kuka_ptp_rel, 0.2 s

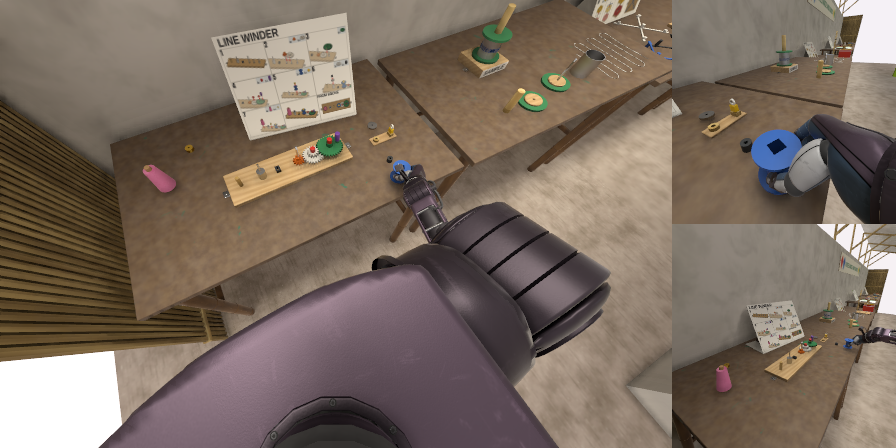R joints -16 23 18 95 -9 -41 101, 400 -449 34, 66 8 -74, 12 -99 0, 15, tips 12 19 104, 12 57 105, 6 36 54, -8 34 49, -18 34 44. Torso joints 792. Base. Head -30 66. Camera 101 -33 670, 35 -20 -91, -50 -87 0

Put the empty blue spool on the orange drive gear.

PTP_REL {A1 0.80, A2 0.51, A3 -0.89, A4 4.57, A5 1.21, A6 -4.92, A7 -1.45}
GRIP(0.7)
SET_index({index_x 0.6, index_y -1.1, index_z -1.1})
SET_middle({middle_x 0.0, middle_y 1.0, middle_z -0.6})
SET_ring({ring_x 0.0, ring_y 0.0, ring_z -0.9})
SET_little({little_x -0.1, little_y 0.2, little_z -1.0})
